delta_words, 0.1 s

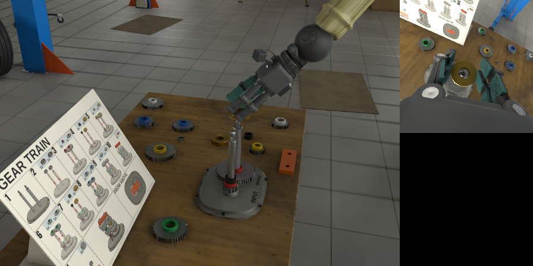R 97 455 976, -72 69 3, 5 1 100, 55. Base. Camera 688, 0 48 88, 100 -1 0

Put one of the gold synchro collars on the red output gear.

R left 2 down 17 close 12 B500500500
